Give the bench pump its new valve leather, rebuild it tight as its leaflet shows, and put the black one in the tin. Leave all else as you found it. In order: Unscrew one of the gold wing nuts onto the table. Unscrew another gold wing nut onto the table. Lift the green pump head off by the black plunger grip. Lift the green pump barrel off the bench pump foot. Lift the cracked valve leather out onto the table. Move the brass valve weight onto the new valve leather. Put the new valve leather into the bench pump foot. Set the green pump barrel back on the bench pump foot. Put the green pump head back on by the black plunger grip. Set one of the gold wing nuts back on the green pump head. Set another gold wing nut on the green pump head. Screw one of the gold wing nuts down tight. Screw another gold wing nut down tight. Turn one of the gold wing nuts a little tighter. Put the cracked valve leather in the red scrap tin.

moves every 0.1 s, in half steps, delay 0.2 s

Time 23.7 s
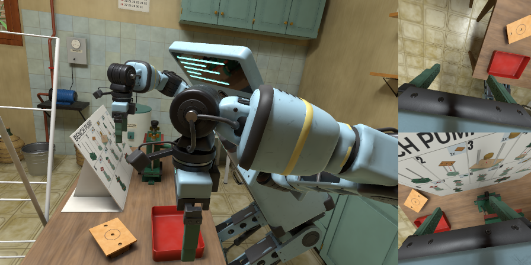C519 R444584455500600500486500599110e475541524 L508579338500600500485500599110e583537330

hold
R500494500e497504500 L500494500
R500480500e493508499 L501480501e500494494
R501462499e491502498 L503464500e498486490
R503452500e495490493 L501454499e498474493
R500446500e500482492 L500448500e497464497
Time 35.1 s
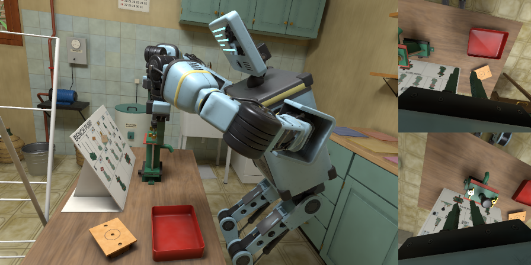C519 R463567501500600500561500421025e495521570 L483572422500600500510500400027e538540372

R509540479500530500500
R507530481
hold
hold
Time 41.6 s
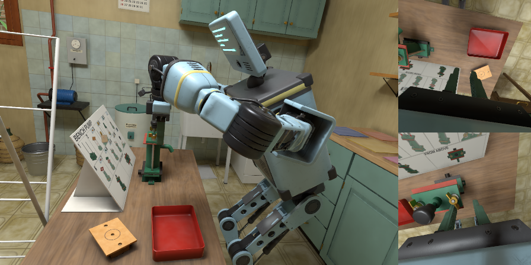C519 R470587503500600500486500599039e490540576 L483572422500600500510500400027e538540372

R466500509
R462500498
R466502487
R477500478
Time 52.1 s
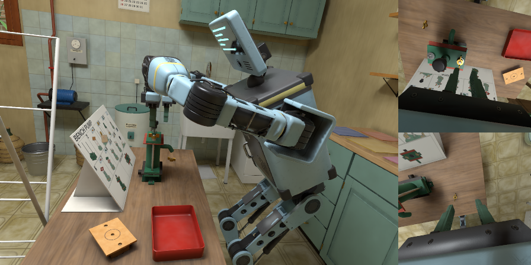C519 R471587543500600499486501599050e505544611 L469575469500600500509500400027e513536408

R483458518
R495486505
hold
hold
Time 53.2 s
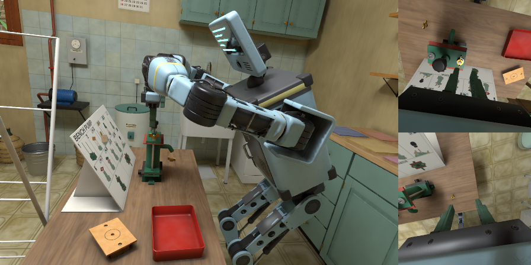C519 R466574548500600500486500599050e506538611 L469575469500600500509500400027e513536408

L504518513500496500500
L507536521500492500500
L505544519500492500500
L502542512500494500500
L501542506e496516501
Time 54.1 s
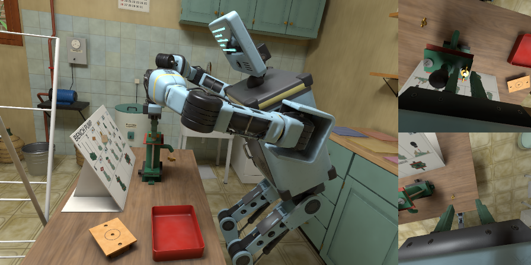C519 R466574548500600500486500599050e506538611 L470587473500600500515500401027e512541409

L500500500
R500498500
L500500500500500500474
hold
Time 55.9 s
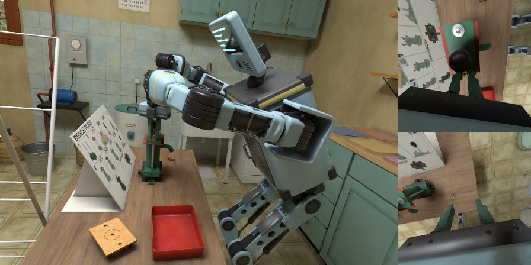C519 R466574548500600500486500599050e506538611 L470588473500600500599500488017e512539409

L500500500500394498500e504484501
L500498500500394498500
L500498500500392498500
L502498500500392498500e504484503
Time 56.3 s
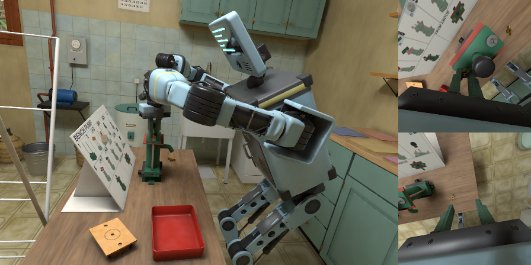C519 R466574548500600500486500599050e506538611 L470588473500600500578500563016e513536409

L502498500500394498500
L502498500500394498500
L502498500500394498500e503482505
L502498500500404498510
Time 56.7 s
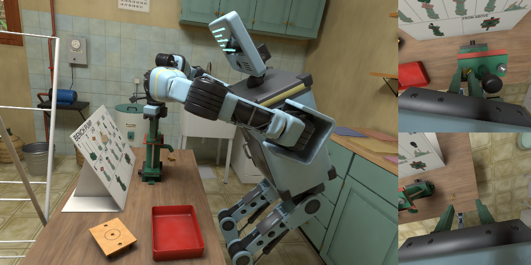C519 R466574548500600500486500599050e506538611 L470588473500600500510500600016e514533409

L502498500500462500509
L502498498500524500514
L501500494500554500500
L498502490500554500510e501506492
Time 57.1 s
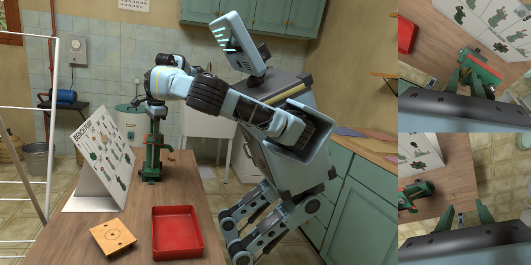C519 R466574548500600500486500599050e506538611 L470588473500600500453500588025e514530410

L486502486500534500500
L476500484500512500500
L479500479
L488500472
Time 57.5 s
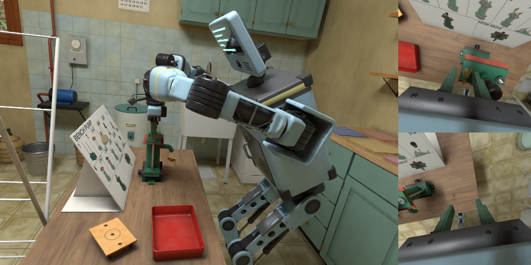C519 R466574548500600500486500599050e506538611 L470588472500600500484500599038e514532408

L501500466
L513500468
L523500479
L533498493
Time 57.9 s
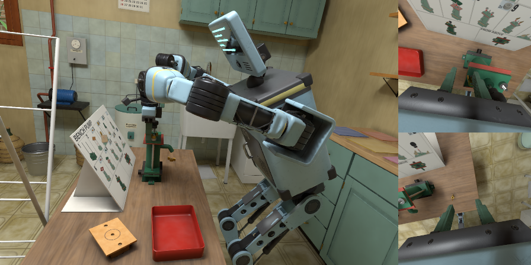C519 R466574548500600500486500599050e506538611 L466588466500600500486500599038e515533406

L536498503
L535498511e507488493
L523500522
L512500530
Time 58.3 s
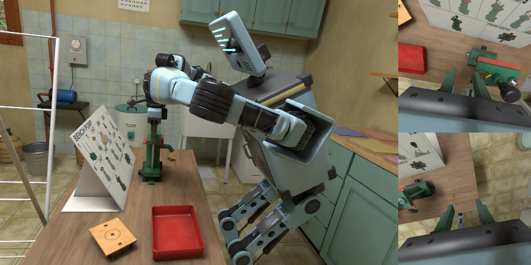C519 R466574548500600500486500599050e506538611 L472588464500600500486500599038e517532401

L499500532
L489500531
L475500520
L464500509
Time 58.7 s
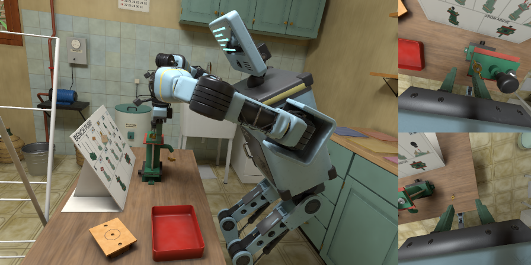C519 R466574548500600500486500599050e506538611 L476588469500600500486500599037e516531403

L464502497
L466500487
L477500478
L488500472
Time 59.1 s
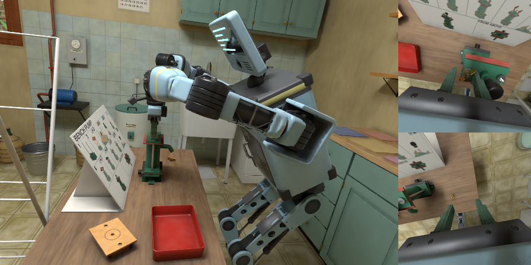C519 R466574548500600500486500599050e506538611 L469588471500600500486500599038e514532408

L501500468e511492477
L513500470
L525498480
L534500491
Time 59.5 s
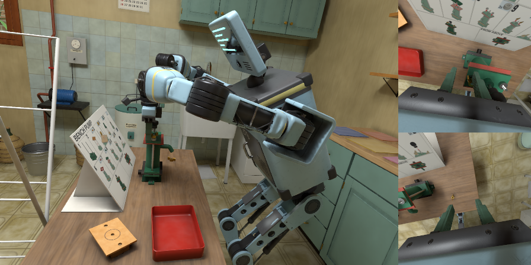C519 R466574548500600500486500599050e506538611 L466588466500600500486500599038e515533406

L538500504
L535500511
L525500522
L512498528
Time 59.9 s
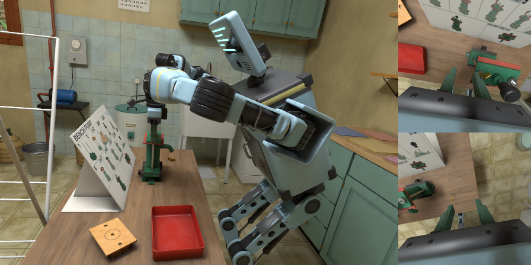C519 R466574548500600500486500599050e506538611 L472588464500600500485500599038e517531401

L497498532
L487500530
L475500520
L466500509
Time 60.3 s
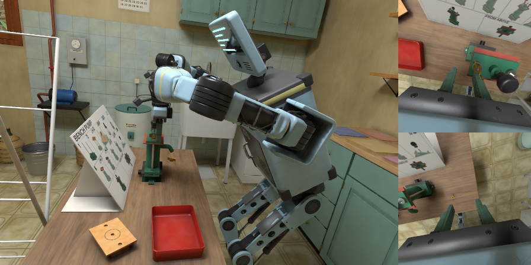C519 R466574548500600500486500599050e506538611 L476588469500600500486500599037e516531403

L464502497
L466502487e497500510
L477500478
L488498472
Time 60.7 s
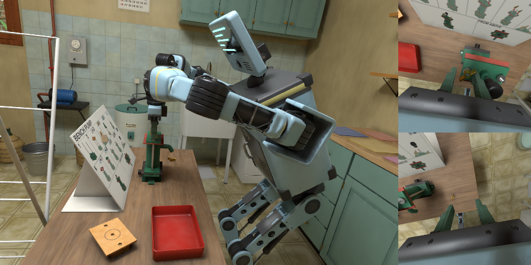C519 R466574548500600500486500599050e506538611 L469588471500600500486500599038e514532408

L501500466
L511500469
L509500481
hold
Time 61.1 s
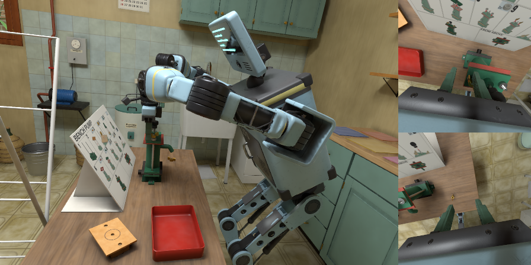C519 R466574548500600500486500599050e506538611 L466588466500600500486500599038e515532406

hold
hold
L516500498
L531500499
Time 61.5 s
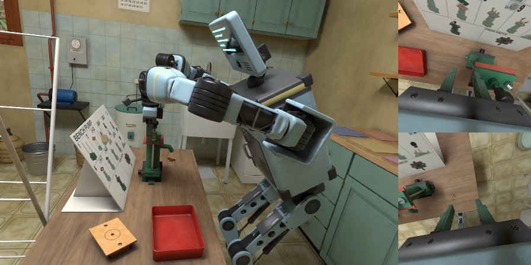C519 R466574548500600500486500599050e506538611 L467587464500600500486500599038e516532403

L538500504
L535498511
L523498522
L510500528
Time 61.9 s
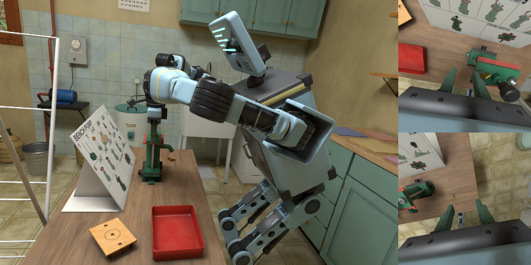C519 R466574548500600500486500599050e506538611 L472588464500600500485500599038e517532401

L499500534500502500500e490494527
L487500530e490494529
L475500520
L465500507
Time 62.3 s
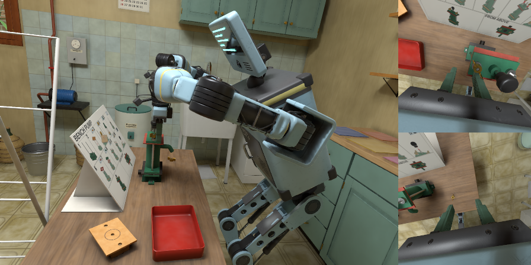C519 R466574548500600500486500599050e506538611 L476587469500600500486500599037e516531404

L464500497
L467500489
L477500478
L488500472
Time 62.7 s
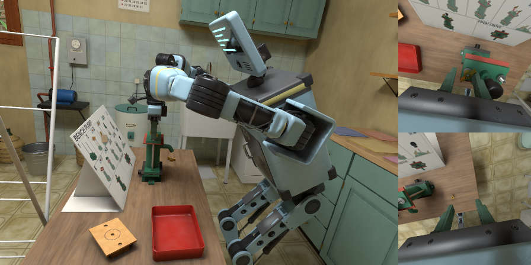C519 R466574548500600500486500599050e506538611 L469587471500600500486500599038e514532408

L501500466
L513500468
L523498479
L533498493e513490478
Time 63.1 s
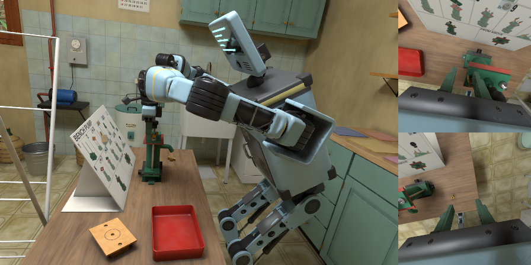C519 R466574548500600500486500599050e506538611 L466587466500600500486500599038e515533406

L536498503e512484486
L535500511e507490493
L525500522
L512500530
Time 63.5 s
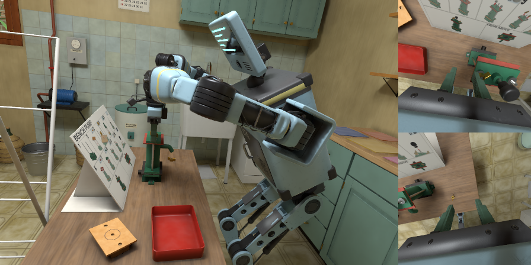C519 R466574548500600500486500599050e506538611 L472587464499600500486500599038e518531401

L499500532
L488500528
L477500519
L469500507
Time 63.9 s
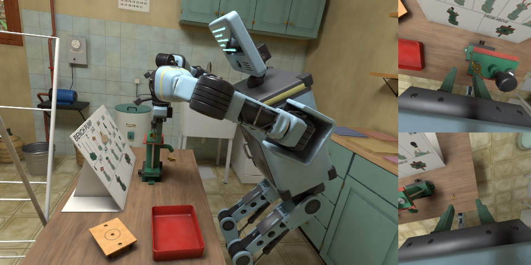C519 R466574548500600500486500599050e506538611 L475587469500600500486500599038e517530404

L464500497
L469500491500500500495
L488500498
L507500507500500500489
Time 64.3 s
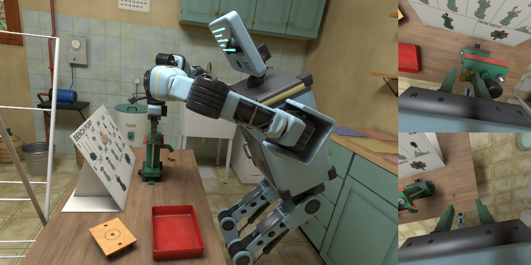C519 R466574548500600500486500599050e506538611 L469587471500600500486500599038e514532408

L514500512
L515500510
L509498509
L503500507500500500474
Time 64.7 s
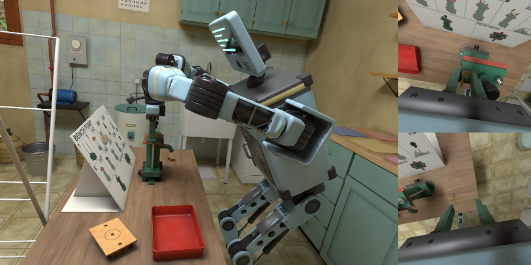C519 R466574548500600500486500599050e506538611 L469587472500600500486500599026e514532409

hold
hold
hold
L500500500500494500500
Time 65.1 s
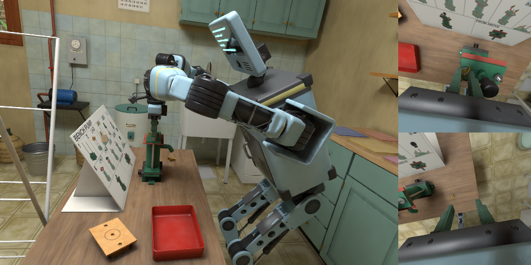C519 R466574548500600500486500599050e506538611 L470587473500600500486500599016e514532410

L500498500500462500500e504488501
L500496502500428500500
L500492502500418500500
L500488502502432500500e506480503
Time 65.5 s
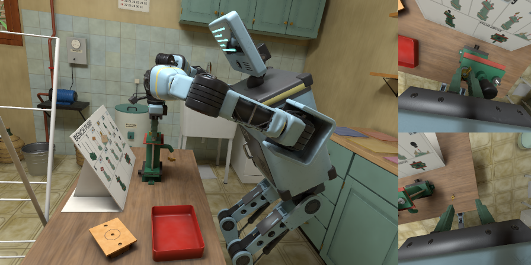C519 R466574548500600500486500599050e506538611 L470587473500600500476500597016e514531410

L502484502502474500500
L502478502502522500500
L500468500502562500500
L500466500500582500500
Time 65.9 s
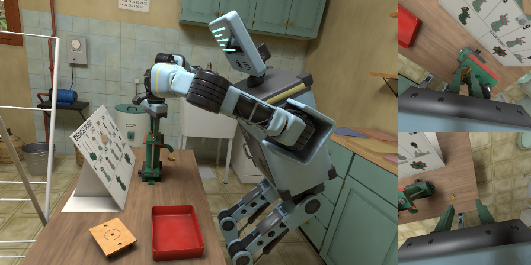C519 R466574548500600500486500599050e506538611 L470585473500600500445500583016e515528410

L498476498500558500500e502494502
L500492500500522500500e502494502
hold
hold
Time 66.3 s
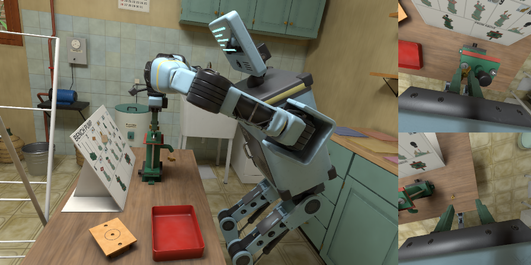C519 R466574548500600500486500599050e506538611 L470580473500600500486500599016e515528410

R500500500 L508500471
L519502440
L529508413
L535520404e544508412
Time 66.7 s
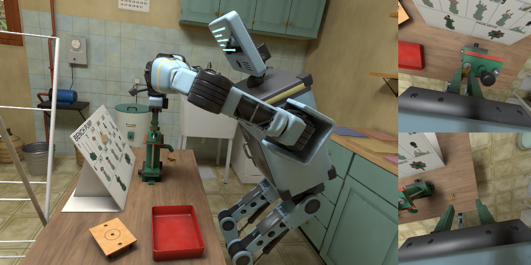C519 R466574548500600500486500599050e506538611 L471580470500600500486500599016e515528409

L531548412
R501500496 L527576431
R501498470 L516600458
R499496439 L509610479e501546480
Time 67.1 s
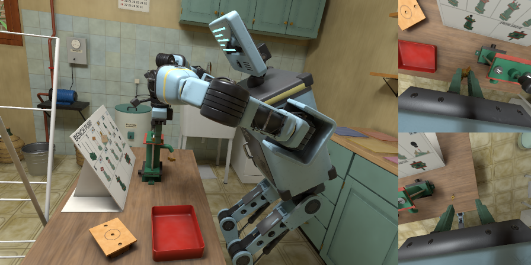C519 R467574548500600500486500599050e506538611 L478587451500600500486500599016e524531391

R499494411 L505616491
R500494395 L505614495500500502500
R501492387 L507614495
R501492387e468480406 L507606495e493550503
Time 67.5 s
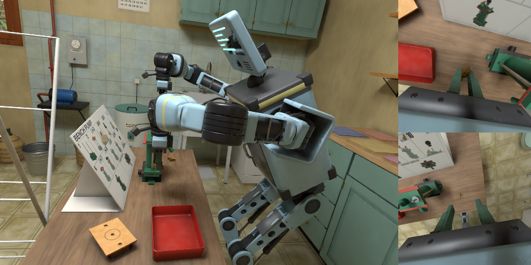C519 R466573536500600500486500599050e501536602 L480608447501600500486500599016e525541385

R503492387e474478403 L505586497e493538505
R503492387 L502562498e493528507
R503494389 L500546500
R504498391 L500536500
